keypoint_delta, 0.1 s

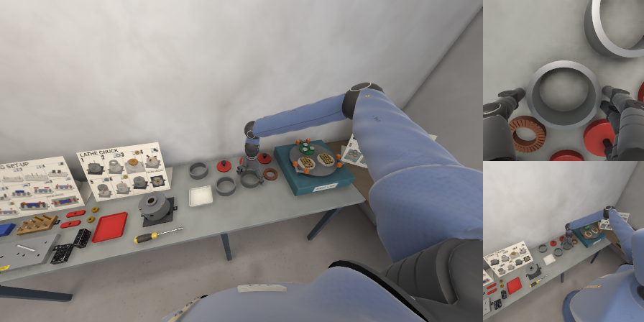R 54 822 644, 0 100 0, -81 0 59, 140, tips 0 -82 177, 15 80 178, -15 81 178. Base. Head -12 46. Camera 858, 0 72 69, 100 0 0

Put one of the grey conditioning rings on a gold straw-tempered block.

R500499500497501503504501497t500503500i500498500m500498500 B500500500 E501500
